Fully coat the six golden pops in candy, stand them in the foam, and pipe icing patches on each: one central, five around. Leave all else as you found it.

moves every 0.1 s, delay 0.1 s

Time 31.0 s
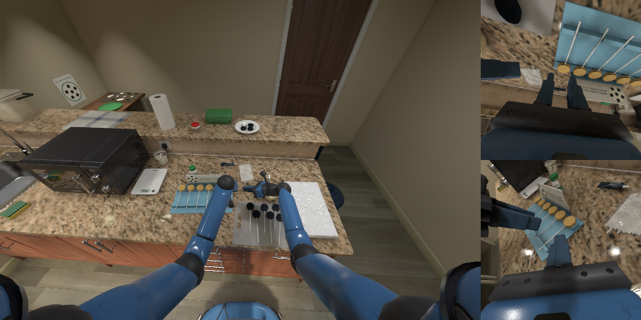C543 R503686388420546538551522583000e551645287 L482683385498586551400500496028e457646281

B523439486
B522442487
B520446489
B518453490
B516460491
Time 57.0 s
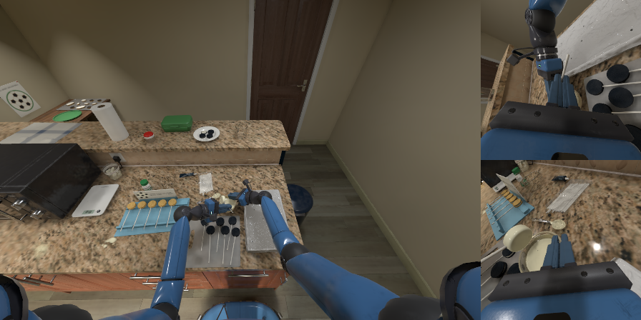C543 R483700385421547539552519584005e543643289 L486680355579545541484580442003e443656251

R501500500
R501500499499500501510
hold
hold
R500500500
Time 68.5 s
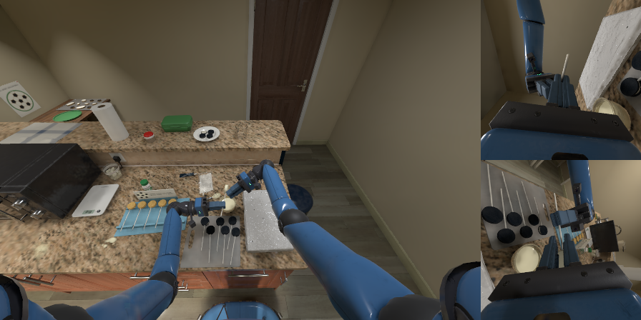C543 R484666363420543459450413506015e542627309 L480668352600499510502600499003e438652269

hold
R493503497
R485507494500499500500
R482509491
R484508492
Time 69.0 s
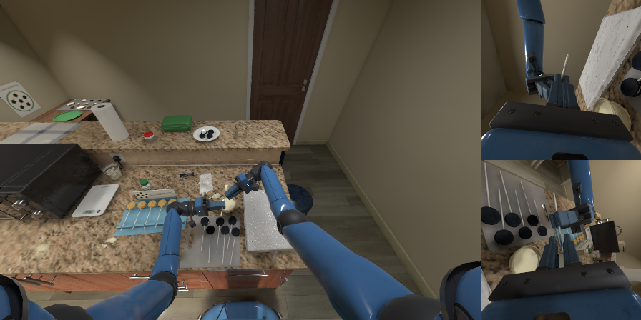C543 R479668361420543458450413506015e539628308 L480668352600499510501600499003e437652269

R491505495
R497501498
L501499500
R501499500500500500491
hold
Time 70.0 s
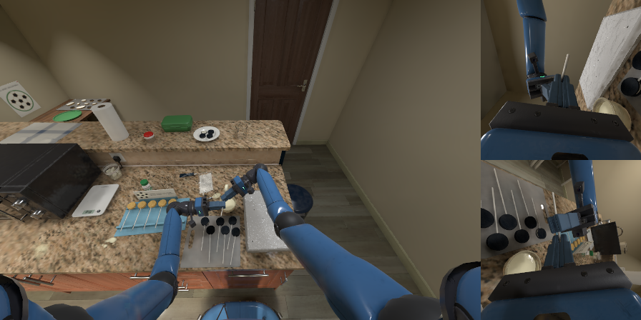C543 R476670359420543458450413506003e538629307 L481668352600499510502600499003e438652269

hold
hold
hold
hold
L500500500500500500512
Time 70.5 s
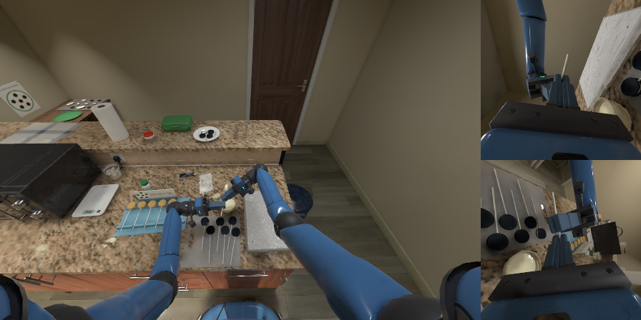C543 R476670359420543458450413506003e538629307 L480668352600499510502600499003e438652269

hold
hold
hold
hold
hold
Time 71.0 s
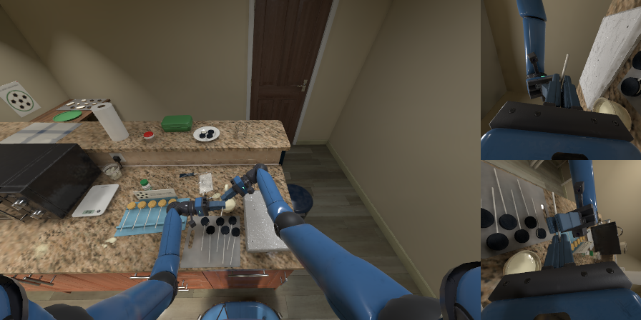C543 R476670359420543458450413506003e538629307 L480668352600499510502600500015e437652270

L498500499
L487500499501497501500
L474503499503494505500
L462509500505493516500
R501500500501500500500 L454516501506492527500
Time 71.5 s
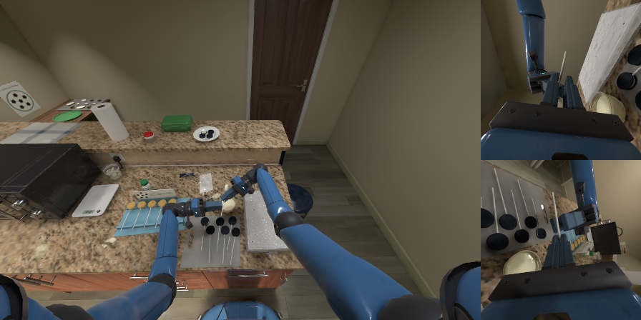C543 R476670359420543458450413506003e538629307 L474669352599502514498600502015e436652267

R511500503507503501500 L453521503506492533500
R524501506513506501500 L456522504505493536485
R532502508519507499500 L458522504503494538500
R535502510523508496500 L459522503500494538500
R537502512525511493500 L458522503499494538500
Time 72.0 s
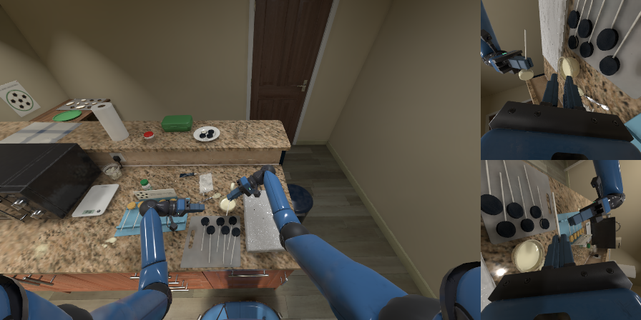C543 R487671363418552476449415490003e546639295 L448681354574560530435576506015e435654262

R537502513527513491500 L456521503497495538500
R534501513528516490500 L453521503495495538500
R532501513528518491500 L451521503494495538500
R534500513527519490500 L448521502492496538500
R537500514527519489500 L447520502490497536515
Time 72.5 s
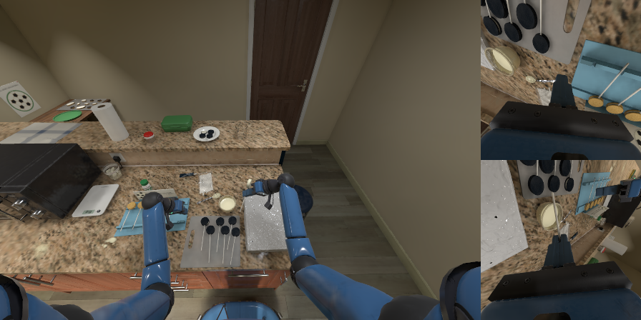C543 R507671370430564530429437469003e550652271 L422693355514595528401516495000e437653264

R540500514527519487500 L452518502490497530500
R544501514526519484500 L460514502492498523500
R549502513524517481500 L477508501496499513500
R552505512522516480500
R548510510517513481500
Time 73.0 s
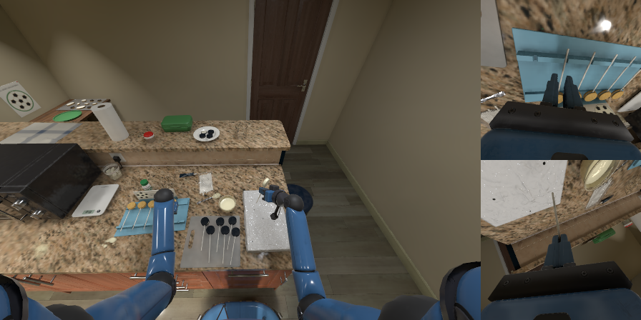C543 R528672376462556574408472473003e551656254 L402700356474595515404475492015e436652269

R539516507510509484500 L501500500
R524520505503506489500
R510522503499503494500
R502514501
R499505500
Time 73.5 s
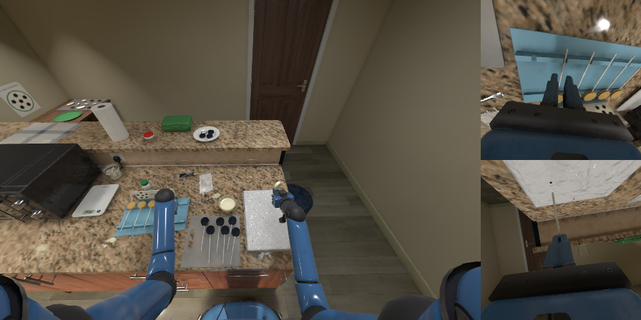C543 R546681379487549586401500485003e551656249 L402700356473595515404474492015e436652269

R499501499
hold
hold
hold
hold
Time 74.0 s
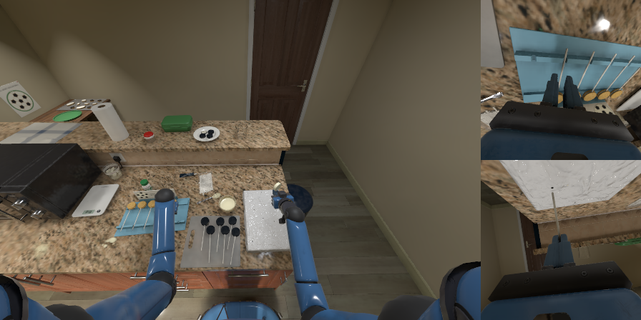C543 R545681379487550586401500485003e551656249 L402700356473595516404474492015e436652270

hold
hold
hold
hold
hold
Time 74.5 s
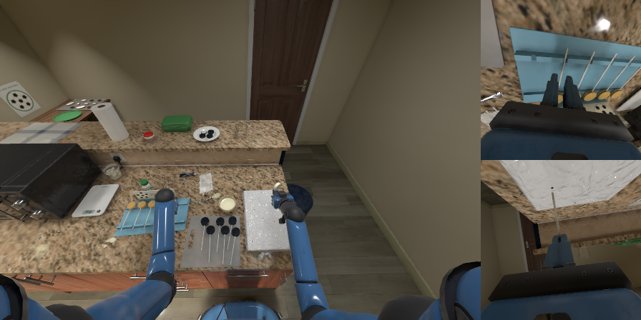C543 R545681379487550586401500485003e551656249 L402700356473595515404474492015e437652269

hold
hold
hold
hold
hold
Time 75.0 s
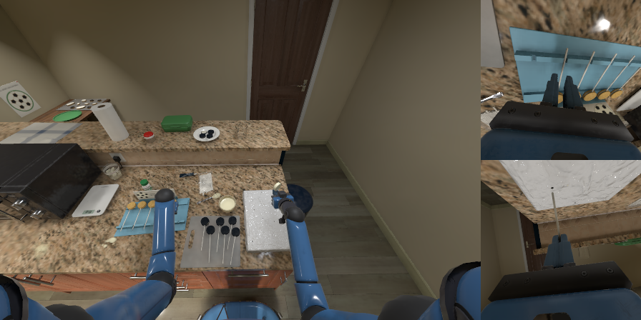C543 R545681379487550586401500485003e551656249 L402700356473595515404474492015e437652269

hold
hold
hold
R500502499501500500500
R499504499
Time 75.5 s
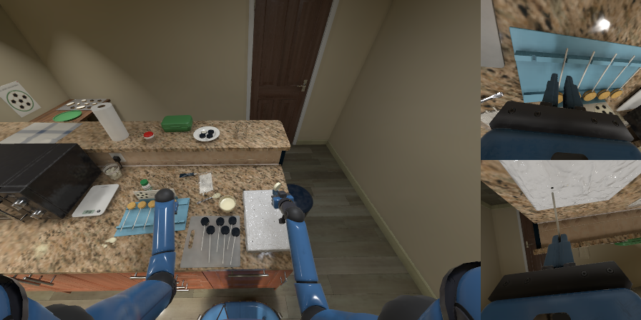C543 R545681379487550586401500485003e551656249 L402700356473595515404474492015e437652269

R499504499501500500500
R500503500
R500502501
R500501502
R500501502
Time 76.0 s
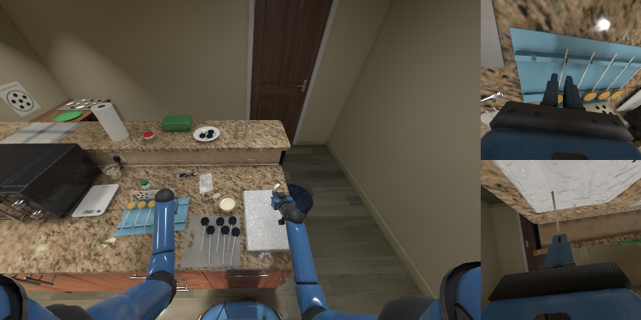C543 R545683379487548587401500485003e551656249 L402700356473595516404474492015e436652270

R500501502
R500501501
R500503500
R500506499
R500508499
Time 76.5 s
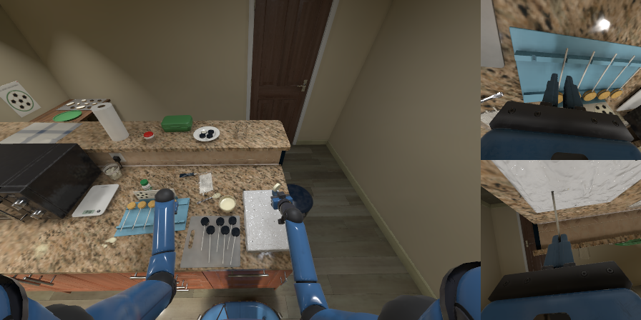C543 R545684380487548587401500485003e551656249 L402700356473595516404474492015e437652270

R500507499
hold
hold
hold
hold
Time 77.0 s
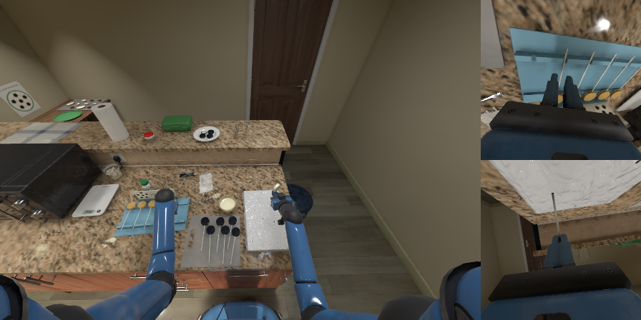C543 R545685380487548587401501485003e551656249 L402700356473595516404474492015e437652270

hold
R500503499
hold
hold
hold
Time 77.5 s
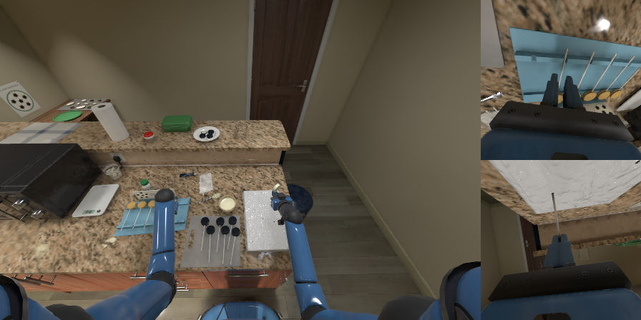C543 R545685380487548587401501485003e551656249 L402700356473595516404474492015e437652270

hold
hold
hold
hold
hold
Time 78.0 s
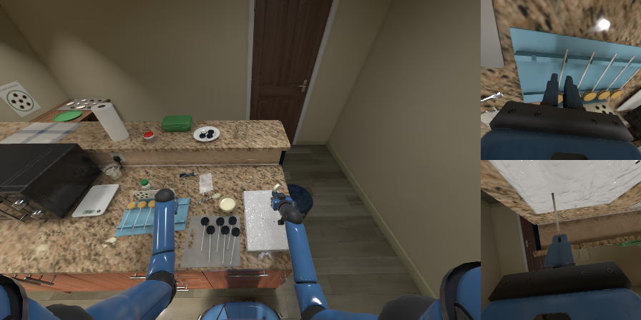C543 R545685380487548587401501485003e551656249 L402700356473595516404474492015e437652270

R500500500
R500496500
R500494498
R500493497
hold
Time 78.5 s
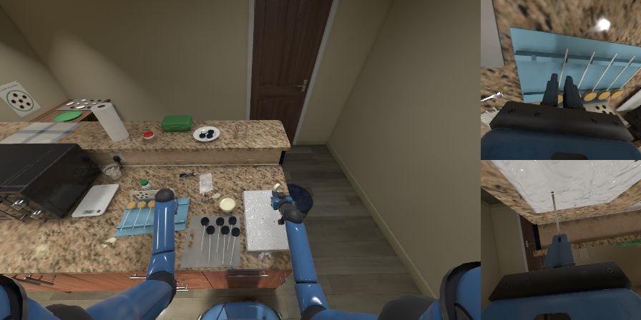C543 R545684379487549587401500485003e551656248 L402700356473595515404474492015e436652269

hold
hold
hold
hold
hold
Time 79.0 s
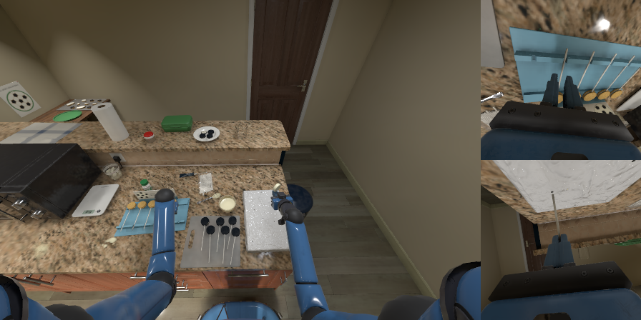C543 R545683379487548587401500485003e551656248 L402700356473595516404474492015e437652270

hold
hold
hold
hold
hold
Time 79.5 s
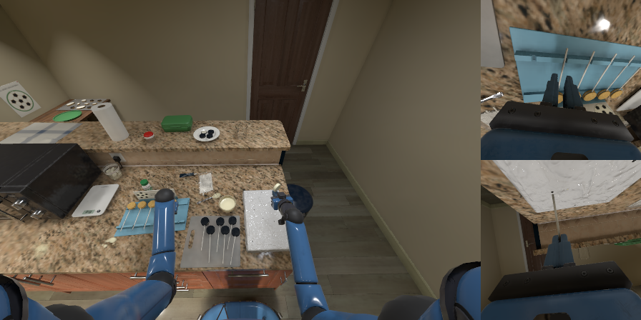C543 R545683379487548587401500485003e551656248 L402700356473595516404474492015e437652270

R500501500
R500502500
hold
R500501500
R500501500
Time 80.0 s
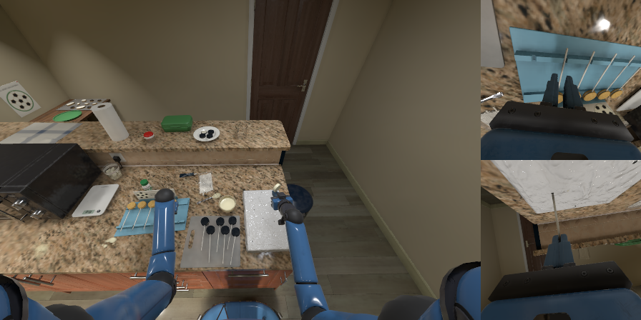C543 R545684379487548587401500485003e551656248 L402700356473595515404474492015e437652269

R500501500
hold
R500501501
R500502501
R500503500
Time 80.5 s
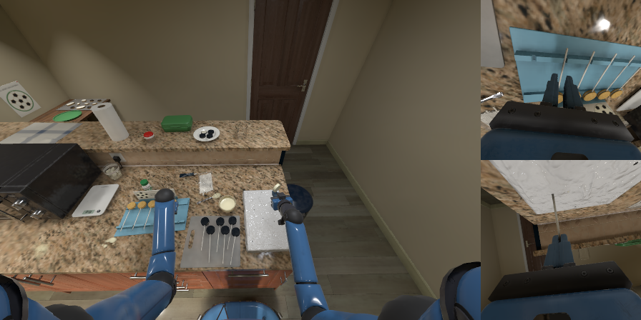C543 R545685380487548587401500485003e551656249 L402700356473595515404474492015e437652269

R500505499
R500506499
hold
hold
hold
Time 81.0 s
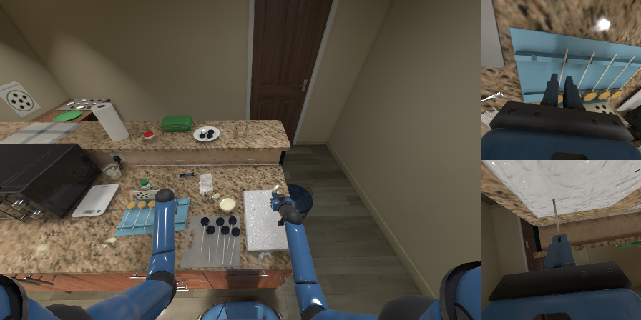C543 R545687379487548587401500485003e551656249 L402700356473595515404474492015e437652269

hold
hold
hold
hold
hold
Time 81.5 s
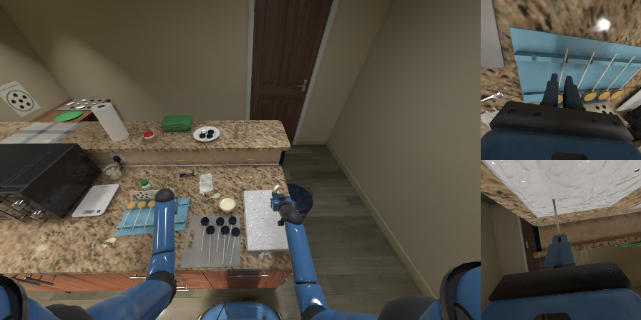C543 R545687379487548587401500485003e551656249 L402700356473595515404474492015e437652269

R500505500 L497509501
R500510500 L494518502
R499510501498500498500 L493521502
R498507502496500497500 L494519502500499500500
R498504502497500498500 L496511502
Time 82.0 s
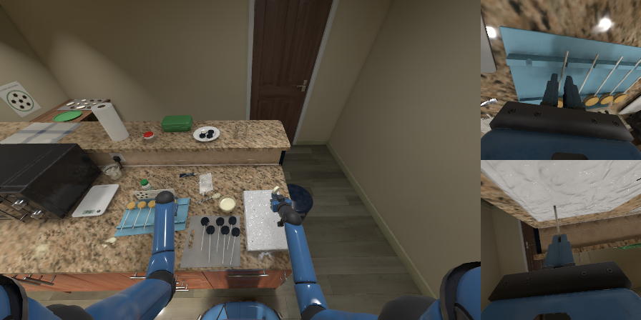C543 R545690380488550586401502485003e551656250 L400708357473595515404474491015e436651271

hold
hold
R501499499500500500512 L501499499500500500491
hold
hold
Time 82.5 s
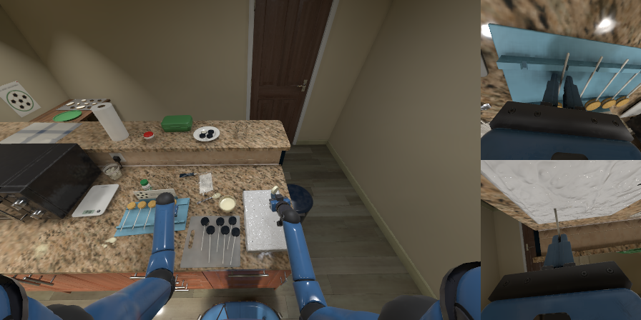C543 R545691380489552585401503485003e551656251 L399710357473595515404474491015e435651271

hold
hold
hold
hold
hold
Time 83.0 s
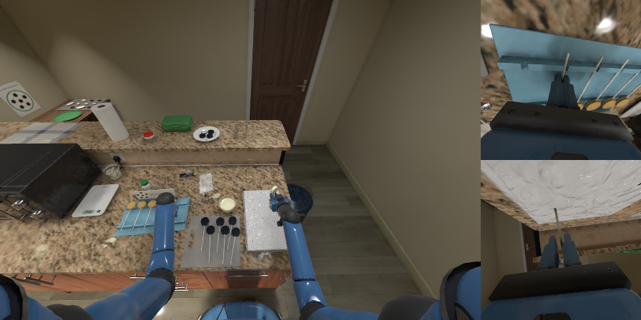C543 R545691380489552585401503485015e551656250 L399710357473595515404474491003e435651271

hold
hold
hold
R501499489 L499492499501500501500
R501499478 L500483497503499501500
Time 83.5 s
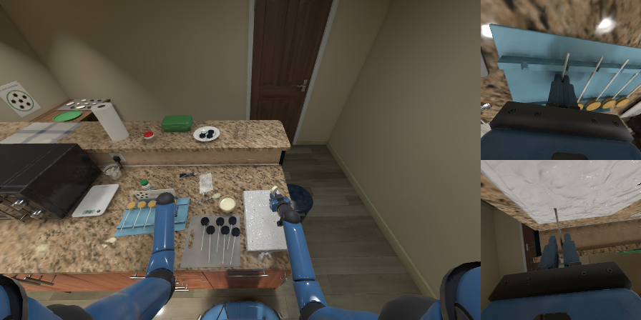C543 R545691380489552585401503485015e551656249 L399709357473595515404474491003e436651270

R491500473498496500500 L501475496508496499500
R477501475497490500500 L503470495512492496500
R458502490495482501500 L510470499518487489500
R443503507493476501500 L518473504523483482500
R437502518491471502500 L522477508524481478500
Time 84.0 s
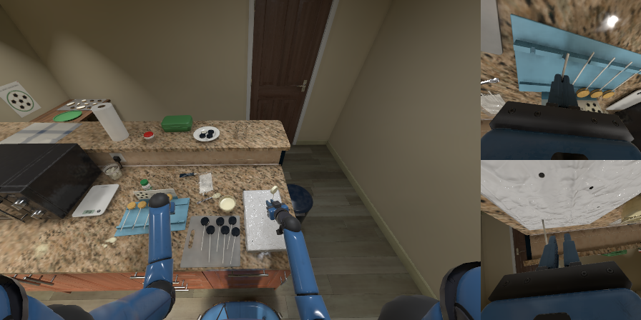C543 R535692370476556579404501471015e551656244 L401696356477593530404485475003e437654263

R438503521490469503500 L524481509522482475500
R441502521490468504500 L525484509520482472500
R445501519491469505500 L524485508517482470500
R450498517492473506500 L524485506515483469500
R456498515493479505500 L523486506513483468500
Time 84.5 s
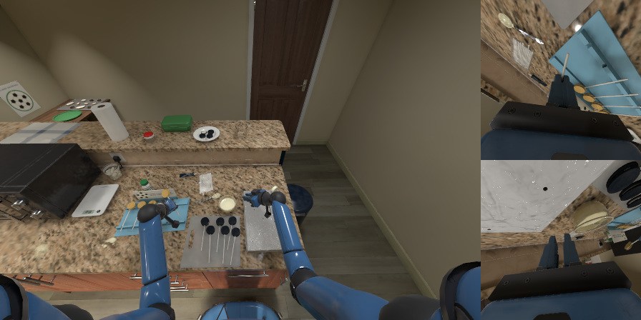C543 R499693381434564540439486422015e546648281 L416685360506577563431549447003e440656249

R462499514495485503500 L522487506511484467500
R469499512497491502500 L522488505509485466500
R482499507499496501500 L521488505507485465500
L520488505506486465500
L520488505505488464500
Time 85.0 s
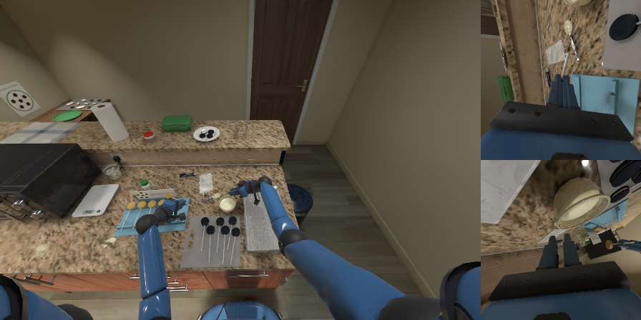C543 R484693386425562522456478413015e542638297 L428678363527554580494584446003e443656242

L521489504503489464500
L520489504501490463500
L519489505500491463500
L519491505498492463500
L519491505497493463500
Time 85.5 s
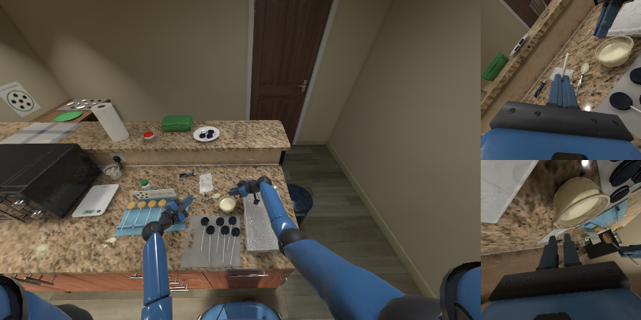C543 R484693387425562522456478413015e541638297 L439672366539528588559565453003e444656240

R500499500 L519492504496494462500
L520492504496495462500
L521493504494497463500
L521494504493498463500
L522497505492499463500
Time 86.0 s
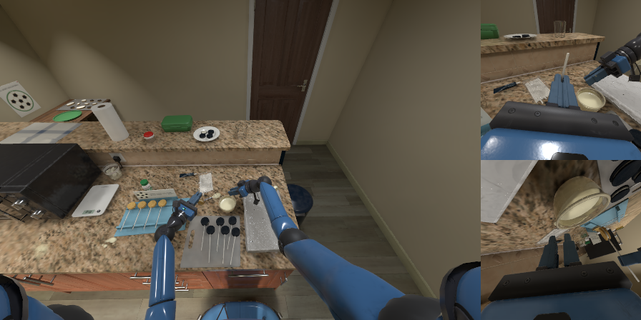C543 R484693387425562522456478413015e541638297 L450668369543507590590503457003e444656239

L522501505490499464500
L521505504488499464500
L520511503487500465500
L514519503486499467500
L508523502486497471500
